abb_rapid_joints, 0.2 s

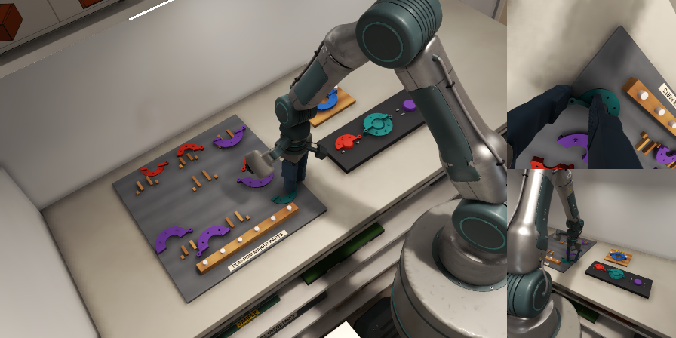R joints -13 32 119 22 33 -26, 468 155 25, -7 19 -98, -34 92 20, 33. Torso joints 145. Base. Camera -142 602 1074, 54 -30 -78, -60 -79 -11
MoveAbsJ [-13.3,31.8,118.7,21.7,32.9,-25.8], vmax, fine, tool0;
g_MoveTo 32.7;
Set_torso [145.4];
Set_base [0.0,0.0,0.0];

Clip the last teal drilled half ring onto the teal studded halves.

MoveAbsJ [-13.3,30.4,118.7,20.9,34.2,-24.9], vmax, fine, tool0;
g_MoveTo 28.8;
Set_base [-0.1,0.0,0.0];
